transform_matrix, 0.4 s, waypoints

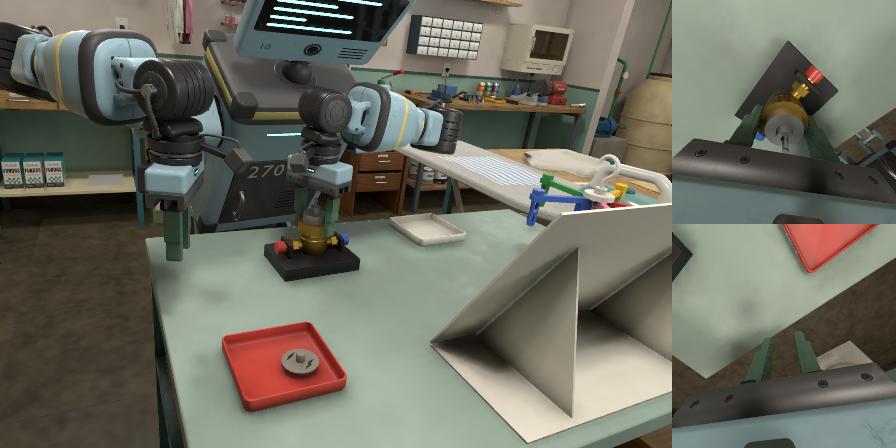R 520 -381 119, 0 0 -100, 86 -51 0, 30. L 436 -109 80, -1 0 -100, -93 -36 1, 57. Base. Camera 1120 -550 411, -75 54 -37, 55 83 10
right matrix: 0.506 0.863 -0.003 0.520 0.863 -0.506 -0.004 -0.381 -0.005 0.000 -1.000 0.119; gripper: 0.030
left matrix: 0.355 -0.935 -0.005 0.436 -0.935 -0.355 -0.001 -0.109 -0.001 0.005 -1.000 0.080; gripper: 0.057
base: 0.000 0.000 0.000

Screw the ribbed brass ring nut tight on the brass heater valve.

right matrix: 0.506 0.863 -0.003 0.520 0.863 -0.506 -0.004 -0.380 -0.005 0.000 -1.000 0.119; gripper: 0.031
left matrix: 0.326 -0.945 -0.005 0.436 -0.945 -0.326 -0.001 -0.109 -0.001 0.005 -1.000 0.078; gripper: 0.072
